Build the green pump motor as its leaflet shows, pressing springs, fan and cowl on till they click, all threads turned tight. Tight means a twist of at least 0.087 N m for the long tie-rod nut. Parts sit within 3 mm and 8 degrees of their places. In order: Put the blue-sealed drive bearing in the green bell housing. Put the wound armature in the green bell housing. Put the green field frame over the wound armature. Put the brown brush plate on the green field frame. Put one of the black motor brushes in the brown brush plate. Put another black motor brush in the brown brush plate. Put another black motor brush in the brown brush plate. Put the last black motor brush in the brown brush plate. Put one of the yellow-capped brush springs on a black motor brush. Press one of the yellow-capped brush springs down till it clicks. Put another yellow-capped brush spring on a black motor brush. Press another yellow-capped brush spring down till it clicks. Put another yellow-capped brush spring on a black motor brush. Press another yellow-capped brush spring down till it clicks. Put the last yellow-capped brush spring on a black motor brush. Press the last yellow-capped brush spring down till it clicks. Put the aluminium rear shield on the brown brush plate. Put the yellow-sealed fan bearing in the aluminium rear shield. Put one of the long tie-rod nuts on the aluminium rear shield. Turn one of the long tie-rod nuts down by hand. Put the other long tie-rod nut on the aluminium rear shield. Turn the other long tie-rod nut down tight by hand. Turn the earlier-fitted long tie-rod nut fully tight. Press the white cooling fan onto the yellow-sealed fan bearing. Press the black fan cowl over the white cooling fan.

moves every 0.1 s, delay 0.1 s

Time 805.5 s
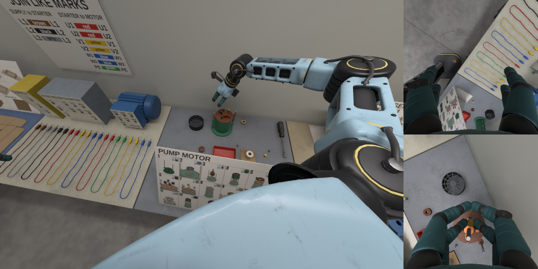C557 R520625381471594518554500584000t518494631i519507630m481512631r481487631e589553319 L376584271500600500457500590112t519566631i519434631m481434631r481566631e378542195 E474557

hold
R500501500
R499509500502500499500
R499518499503501498500
R499523499
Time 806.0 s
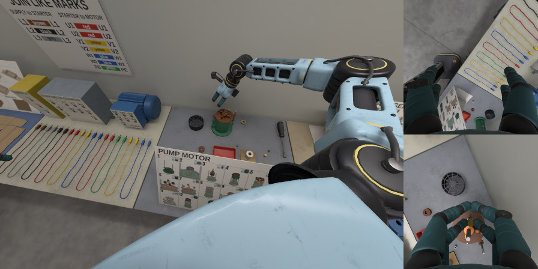C557 R520626381471594519554500584000t518494631i519507630m481512631r481487631e589553320 L375584271500600500457500590112t519566631i519434631m481434631r481566631e378542195 E474557

R499523499
R500517499
R501512499
R501507499
